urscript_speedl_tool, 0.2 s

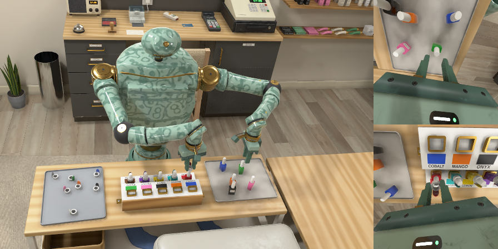R 124 1154 1149, 1 100 0, -92 1 -40, 22. L 386 1167 1245, 0 100 0, -12 0 99, 32. Base. Camera 1268, 6 62 78, 100 -9 0

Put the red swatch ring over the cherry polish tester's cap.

speedl(in_tool([-0.004, -0.001, 0.007, 0.00, 0.00, 0.00]), a=5) # right
rq_move(254) # right
speedl(in_tool([0.027, 0.002, 0.018, 0.00, 0.00, 0.00]), a=5) # left
rq_move(181) # left
set_base([0.000, 0.000, 0.00])
